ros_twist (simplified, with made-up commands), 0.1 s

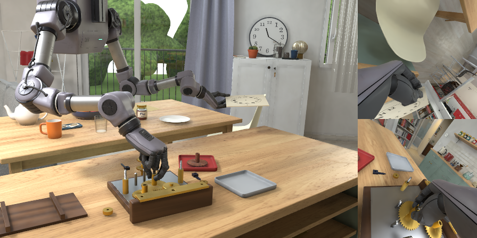R 515 -524 914, 3 1 -100, 100 -9 3, 6, tips 15 36 124, 21 58 125, 5 57 125, -12 43 56, -28 40 51. L 626 349 998, 86 46 22, -19 -11 97, 0, tips 15 -40 124, 21 -52 125, 5 -53 125, -11 -54 121, -29 -53 108. Base. Camera 797 -1425 1301, -22 95 -23, 97 24 2

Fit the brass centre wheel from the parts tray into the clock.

right_twist: {linear: {x: 0.000, y: 0.000, z: 0.000}, angular: {x: 0.00, y: 0.00, z: 0.00}}
right_gripper: {position: 0.007}
right_thumb: {thumb_x: 0.000, thumb_y: -0.021, thumb_z: 0.005}
right_index: {index_x: 0.000, index_y: 0.015, index_z: 0.005}
right_middle: {middle_x: 0.000, middle_y: 0.010, middle_z: 0.005}
right_ring: {ring_x: 0.000, ring_y: 0.000, ring_z: 0.000}
right_little: {little_x: 0.000, little_y: 0.000, little_z: 0.000}
left_twist: {linear: {x: 0.000, y: 0.000, z: 0.000}, angular: {x: 0.00, y: 0.00, z: 0.00}}
left_gripper: {position: 0.000}
left_thumb: {thumb_x: 0.000, thumb_y: 0.000, thumb_z: 0.000}
left_index: {index_x: 0.000, index_y: 0.000, index_z: 0.000}
left_middle: {middle_x: 0.000, middle_y: 0.000, middle_z: 0.000}
left_ring: {ring_x: 0.000, ring_y: 0.000, ring_z: 0.000}
left_little: {little_x: 0.000, little_y: 0.000, little_z: 0.000}
cmd_vel: {linear: {x: 0.000, y: 0.000}, angular: {z: 0.00}}
